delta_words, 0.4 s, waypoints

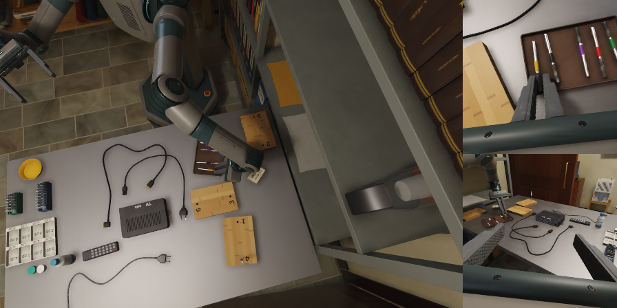R -705 784 495, 70 23 -68, -71 13 -69, 128. L -59 1031 244, -50 87 7, 14 0 99, 13. Base. Camera 1053, 0 96 29, 100 0 0

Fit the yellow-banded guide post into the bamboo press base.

R right 0 tipaway 0 L down 1 tipaway 0 close 13 B500500500
